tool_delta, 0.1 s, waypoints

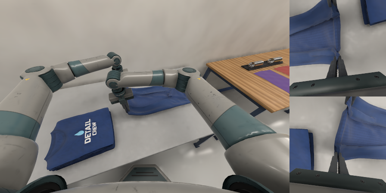R -116 544 369, 10 99 3, 96 -10 27, 4. L -162 545 568, 10 99 3, -96 10 -27, 6. Base. Head 0 48. Camera 1434, 0 75 67, 100 0 0

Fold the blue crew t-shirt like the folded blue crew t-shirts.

R501503468501500501499 L499497468499500501499 B500499500 E500499
